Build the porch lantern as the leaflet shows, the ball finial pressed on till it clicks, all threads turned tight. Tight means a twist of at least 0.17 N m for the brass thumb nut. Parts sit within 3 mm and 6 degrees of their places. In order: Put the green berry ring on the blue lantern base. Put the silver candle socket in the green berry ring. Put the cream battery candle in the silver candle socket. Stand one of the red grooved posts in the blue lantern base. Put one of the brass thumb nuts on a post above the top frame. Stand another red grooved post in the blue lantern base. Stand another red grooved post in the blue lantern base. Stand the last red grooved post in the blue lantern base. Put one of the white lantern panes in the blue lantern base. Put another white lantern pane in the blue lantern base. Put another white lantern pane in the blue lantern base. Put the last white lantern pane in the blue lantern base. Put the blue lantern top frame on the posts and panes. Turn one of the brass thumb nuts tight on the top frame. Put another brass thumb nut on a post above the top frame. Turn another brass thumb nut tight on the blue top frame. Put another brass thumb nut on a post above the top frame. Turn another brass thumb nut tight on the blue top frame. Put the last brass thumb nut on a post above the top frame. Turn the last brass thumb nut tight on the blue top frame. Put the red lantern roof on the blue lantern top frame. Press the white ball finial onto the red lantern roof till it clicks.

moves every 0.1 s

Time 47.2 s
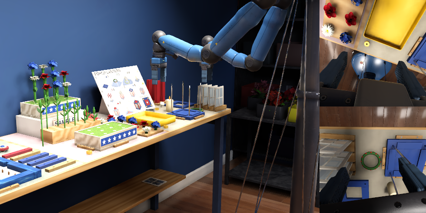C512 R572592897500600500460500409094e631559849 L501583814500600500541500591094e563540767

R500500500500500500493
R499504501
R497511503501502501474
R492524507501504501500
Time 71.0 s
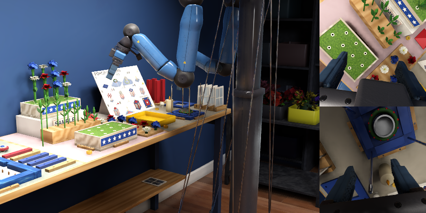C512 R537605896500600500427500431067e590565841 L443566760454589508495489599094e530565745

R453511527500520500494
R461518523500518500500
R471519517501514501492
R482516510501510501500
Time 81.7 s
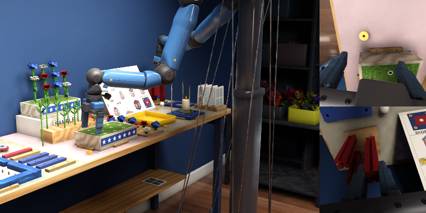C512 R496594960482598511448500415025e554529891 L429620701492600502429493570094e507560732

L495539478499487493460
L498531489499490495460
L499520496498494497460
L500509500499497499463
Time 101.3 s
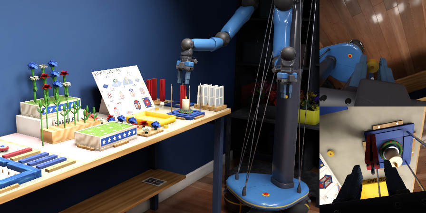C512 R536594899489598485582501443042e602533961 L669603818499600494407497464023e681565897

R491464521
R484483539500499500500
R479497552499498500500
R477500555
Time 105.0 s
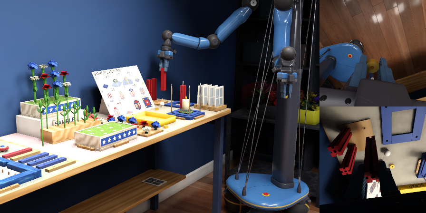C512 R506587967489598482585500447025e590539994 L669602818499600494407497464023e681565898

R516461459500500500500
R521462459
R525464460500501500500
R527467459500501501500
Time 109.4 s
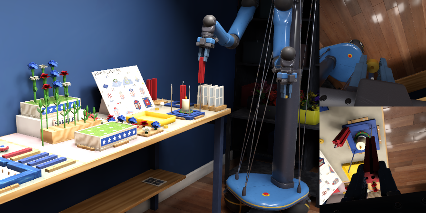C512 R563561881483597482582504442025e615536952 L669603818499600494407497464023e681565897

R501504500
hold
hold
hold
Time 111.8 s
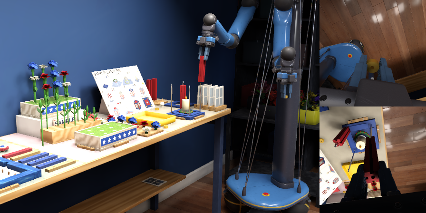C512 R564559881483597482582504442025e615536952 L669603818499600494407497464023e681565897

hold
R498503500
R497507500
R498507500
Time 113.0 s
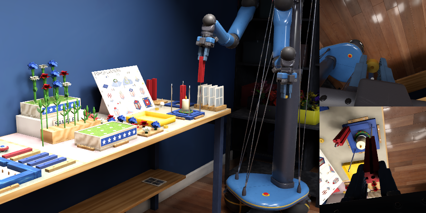C512 R563560881483597482582504442025e615536952 L669603818499600494407497464023e681565898

hold
hold
hold
R501503501
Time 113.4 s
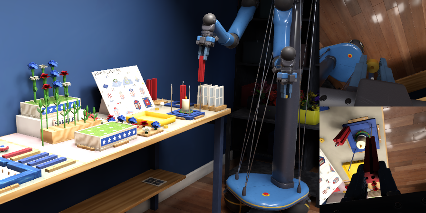C512 R563559881483597482582504442025e614535952 L669603818499600494407497464023e681565897

R501507501
R501508501
R500506501
hold
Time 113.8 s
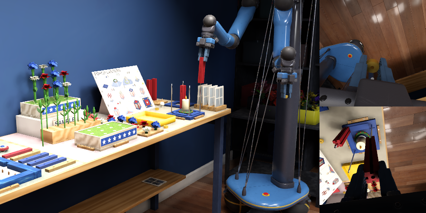C512 R563561882482597482582504442025e615536952 L669602818499600494407497464023e681565898

R500504500
hold
hold
R500498500
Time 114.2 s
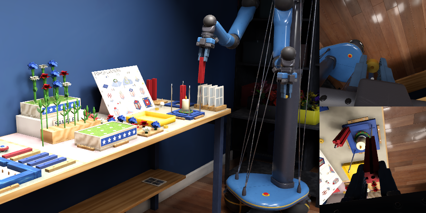C512 R563561882482597482582504442025e615536952 L669603818499600494407497464023e681565898

R500493501
R500492500
hold
hold
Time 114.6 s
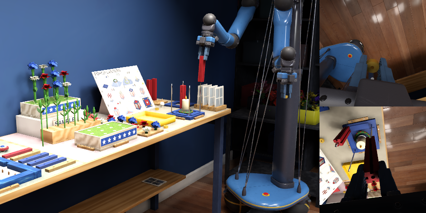C512 R563559882483597482582504442025e615536952 L669603818499600494407497464023e681565897

R500499501
R500500500
R500503499
R500506498
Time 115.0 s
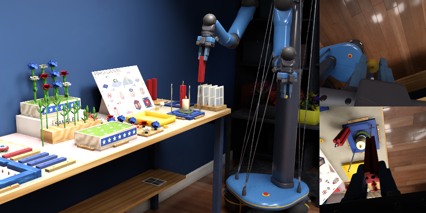C512 R563560881483597482582504442025e615536952 L669603818499600494407497464023e681565897

R500507498
R500506499
R501504501
R501501501
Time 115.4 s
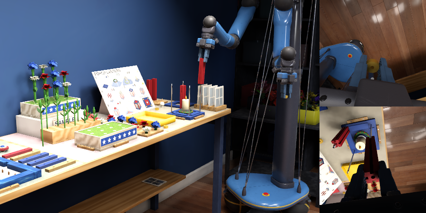C512 R563562881482597482582504442025e615536952 L669603818499600494407497464023e681565897

hold
hold
R501503501
R502507501
R502508501
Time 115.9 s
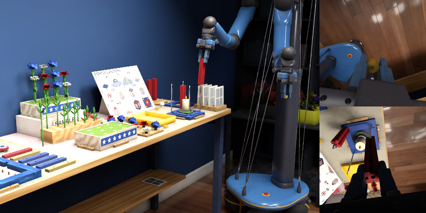C512 R563563881482597482581504442025e616537953 L669603818499600494407497464023e681565898

R502507500
hold
hold
hold
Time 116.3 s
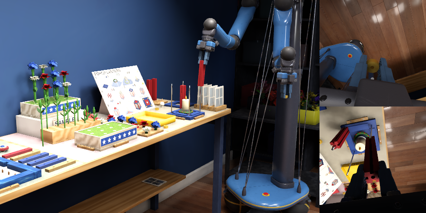C512 R563565881481597482581505442025e616538953 L669603818499600494407497464023e681565898

R498510500501500496500
R495520500501500494500
R495527500501500494500
R496532500502500495500
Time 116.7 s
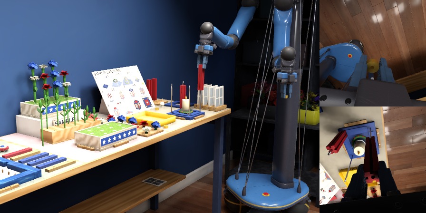C512 R561573881487598483582501442025e614537953 L669603818499600494407497464023e681565898

R498537500
R500540501500500499500
R500541501
R500540500
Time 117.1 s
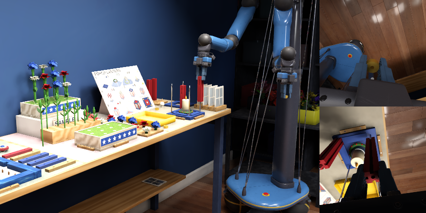C512 R561591881490598484582499442025e614538955 L669603818499600494407497464023e681565898

R500534500500500500500
R500526500
R500518500
R500512500
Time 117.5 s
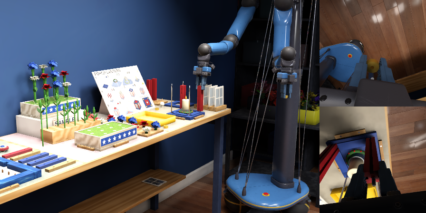C512 R561602881490598484582499442025e614537954 L669603818499600494407497464023e681565898

R500505500
hold
hold
R500500501500500500517 L491499505500504500500
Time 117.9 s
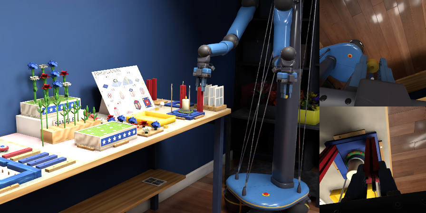C512 R561605881490598484582499442025e614537954 L669603818499600494407497464023e681565898

R500498501 L480499511500508500500
R500487500 L467500519500512500500
R500474500 L458500524501516500500
R500462501 L452500527501519500500
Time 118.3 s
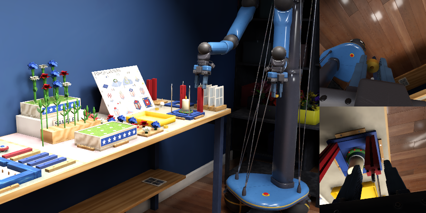C512 R561599880490598484582499442042e614538954 L656603825499600494402498481023e681566901

R500455501 L449500529500520501500
R500462500 L447499529500521501500
R500475500 L448499529501521501500
R500488500 L452500527501519501500
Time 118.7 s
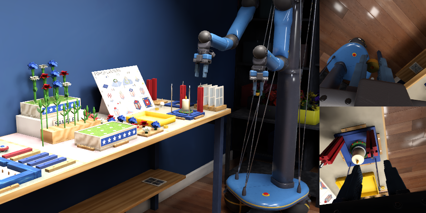C512 R561584881490598484582499442042e614537954 L636602836497600495400498508023e681566902

L458500523501516501500
R500500500 L468500517500512501500
L480500511500508501500
L491499505
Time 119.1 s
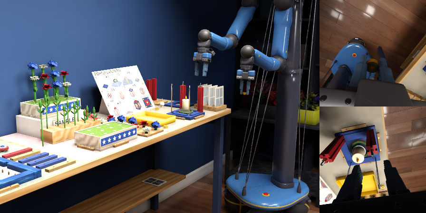C512 R561582881490598484582499442042e614537954 L619603845496600496405497531023e678565900

hold
hold
L500500500
B500500501
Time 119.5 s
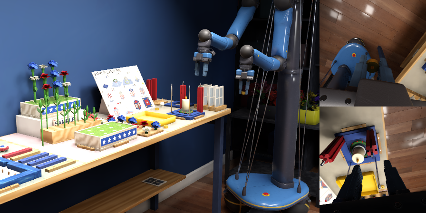C512 R561582881490598484582499442042e614537954 L618603845495600496405497531023e678565900

B499501508
B498502522
B498503539
B497504552
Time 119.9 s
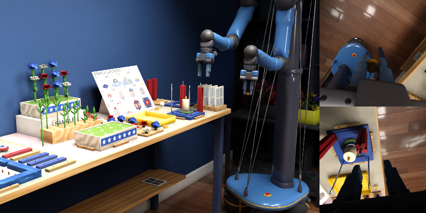C512 R566582873491598483585499448042e615537949 L626603841496600496403497525023e682565898

B496505561
B495506566
B495505568
B495505565
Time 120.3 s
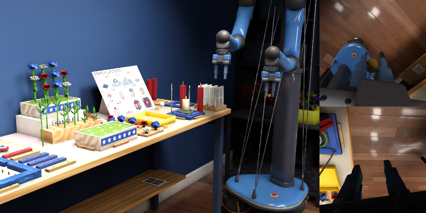C512 R590582848495598482594499466042e622537933 L654603829496600495400497505023e697565897

B496504557
B497504547
B497503534
B498501518
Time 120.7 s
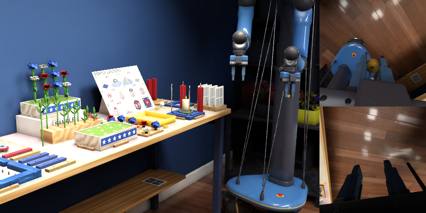C512 R608582835497598481598499479042e628537922 L675603825497600495400496491023e709565898

hold
hold
hold
hold
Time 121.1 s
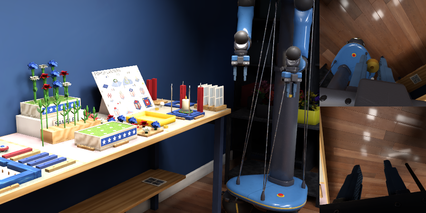C512 R610582834497598481598499481042e629537922 L677603825497600495401497490023e709565899

hold
hold
hold
hold
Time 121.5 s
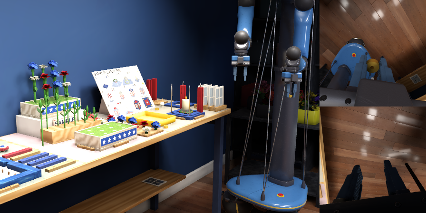C512 R611582834497598481598499481042e629537922 L677603825497600495401497490023e709565899

hold
hold
R494500506500504499500
R488501513499510499500
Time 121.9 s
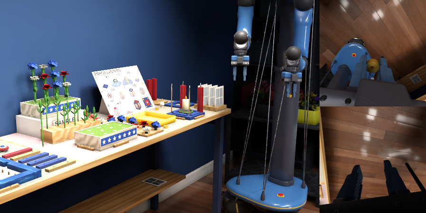C512 R609582835497598481598498478042e628537923 L677603825497600495401497490023e709565899

R480502522498516498500
R473503530498521497500
R465504537498526496500
R460504542497530495500
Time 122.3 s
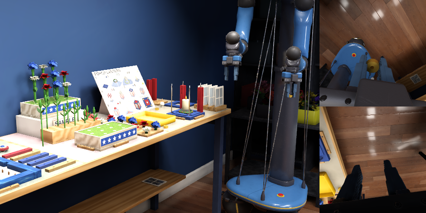C512 R598584847495598479586493449042e625545933 L677603825497600495401497490023e709565899

R459505544497532495500
R459505544497532495500
R459505544497532495500
R460505544496532494500
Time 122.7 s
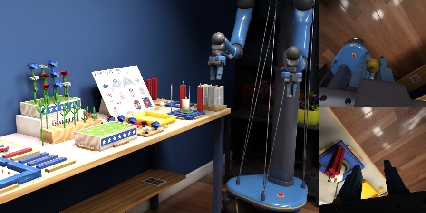C512 R581585864493597477556485419042e620553946 L677603825497600495401497490023e709565899

R459505544496532494500
R459504544496531494500
R459504544496531494500
R459505544496532494500
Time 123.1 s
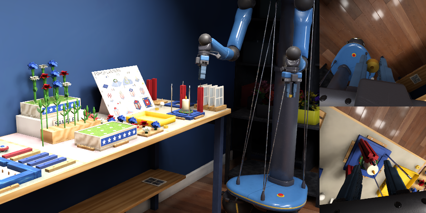C512 R563588883491596475510476403042e617556957 L677603825497600495401497490023e709565899

R458505544495532494500
R459505544495531494500
R459504543495531494500
R459504544495531493500
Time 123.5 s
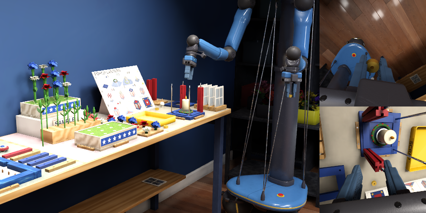C512 R542590905487595472455470416042e612557965 L677603825497600495401497490023e709565899

R459504544494531493500
R458504544494531493500
R459505544494531492500
R459504544494531493500
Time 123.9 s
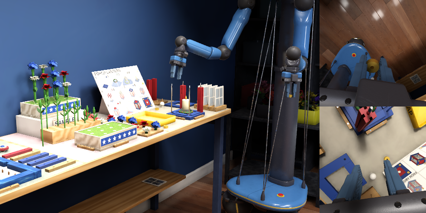C512 R523592925485594470418471450042e604555971 L677603825497600495401497490023e709565899

R459504544494530493500
R459504544493530492500
R459504544493531492500
R459504544493531492500
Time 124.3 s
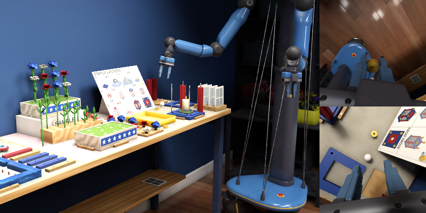C512 R505594944483593468402480496042e593550978 L677603825497600495401497490023e709565899

R460504543493530492500
R461504541493528492500
R466503536494524493500
R474502529495520495500
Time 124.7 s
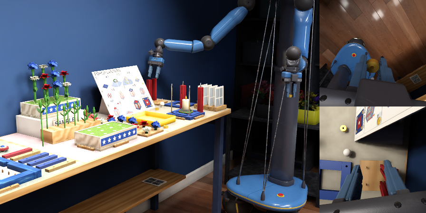C512 R487596962480592466408495538042e579539985 L677603825497600495401497490023e709565899

R482501520497514496500
R489500512498508498500
R494499505499504500500
R499500501
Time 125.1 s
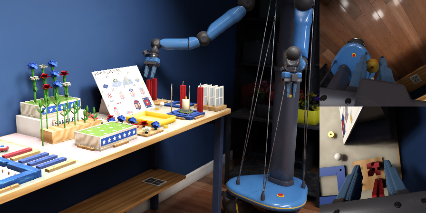C512 R482597968479591465415500552042e573533988 L677603825497600495401497490023e709565899

hold
hold
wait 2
R500500499
hold
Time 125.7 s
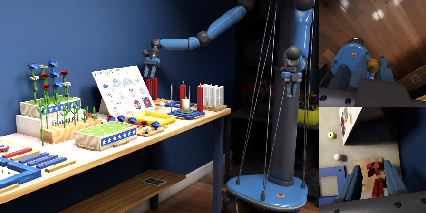C512 R482597968479591465415500552042e574533988 L677603825497600495401497490023e709565899

hold
hold
R501510500500500499500
R501520501
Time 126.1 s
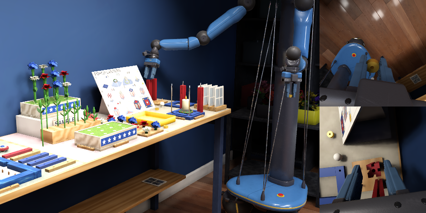C512 R482600968479592465415501552042e573533988 L677603825497600495401497490023e709565899

R501521501
R501516501500500500474
R500509500
hold
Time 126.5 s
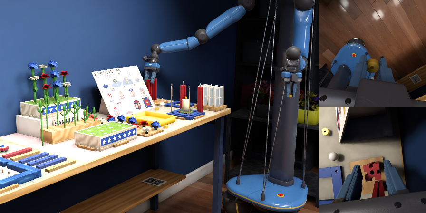C512 R482606968480591465415501552042e571530988 L677603825497600495401497490023e709565899

hold
R501500500
hold
hold
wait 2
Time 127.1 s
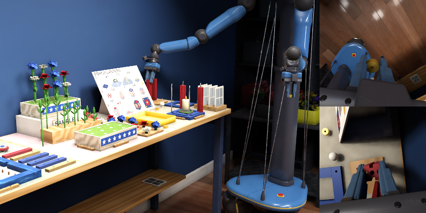C512 R482606968479591465415501552025e571530988 L677603825497600495401497490023e709565899

R500490500
R500478500
R500471499
R502470496
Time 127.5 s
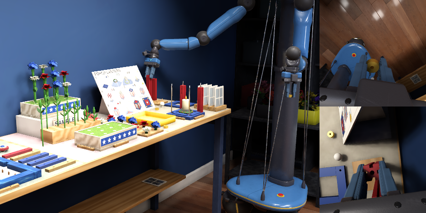C512 R482597967479592465415501552025e573533988 L677603825497600495401497490023e709565899

R504470485
R506470473
R508469463
R510466457
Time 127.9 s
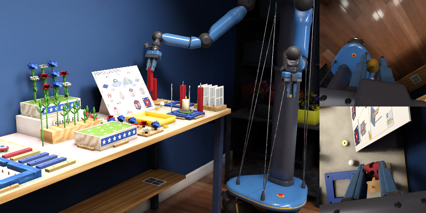C512 R485583954479592465415500552025e576536983 L677603825497600495401497490023e709565899

R511465455
R512466456
R513465458500500501500
R515465458
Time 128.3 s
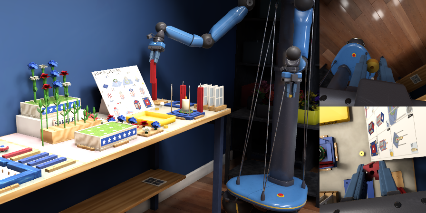C512 R491567935478591466415499552025e578537974 L677603825497600495401497490023e709565899

R517467458500501501500
R519470457
R522479454499502501500
R523488450
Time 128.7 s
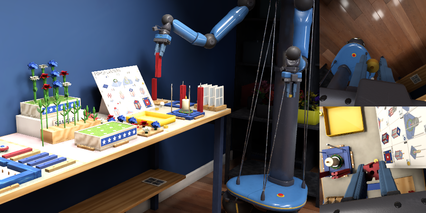C512 R498557918476591466416498554025e581537964 L677603825497600495401497490023e709565899

R524495449500501501500
R523498449500502501500
R524501449499502501500
R524502450499501501500
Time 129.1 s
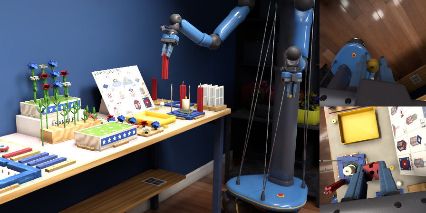C512 R509556895474591466418497557025e586537953 L677603825497600495401497490023e709565899

R523504451499501501500
R521504454499501502500
R517504465500501501500
R511503478
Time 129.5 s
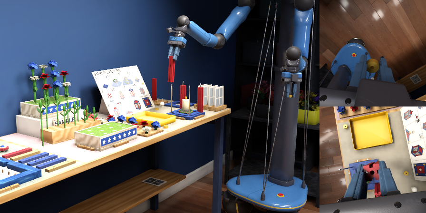C512 R519558875472590467419496558025e591536944 L677603825497600495401497490023e709565899

R505501490
hold
R500499501
hold
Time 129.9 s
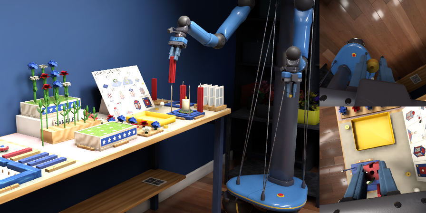C512 R520558873472590466419497558025e592535942 L677603825497600495401497490023e709565899

hold
hold
R501503499
R500507499
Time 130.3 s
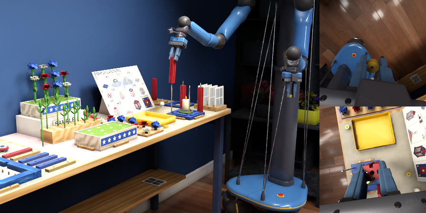C512 R520559873472590466419496558025e592535942 L677603825497600495401497490023e709565899

R500507499
R500505500
R500503500
hold
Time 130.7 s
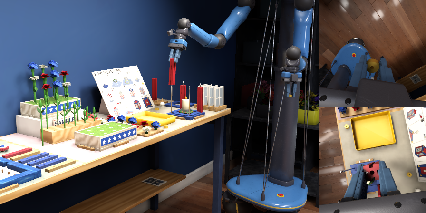C512 R520561873472590467419496558025e593536942 L677603825497600495401497490023e709565899

hold
R501503501
R502507501499500501500
R502508501
R501507500500500500500
